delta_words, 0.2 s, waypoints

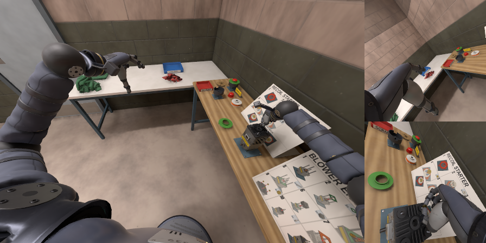R 461 519 473, 0 100 0, 50 0 87, 0, tips 18 35 106, 20 55 108, 6 45 63, -10 43 56, -22 42 51. L -189 231 460, 17 88 44, -32 47 -83, 96, tips 15 13 123, 24 -106 124, 6 -106 126, -10 -40 66, -22 -39 60. Base. Camera 1556, 0 72 69, 100 0 0

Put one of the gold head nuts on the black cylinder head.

R down 4 close 1t501504498i500495497m500500500r500500500l500500500 L right 0t500500500i500500500m500500500r500500499l501500500 B500500500
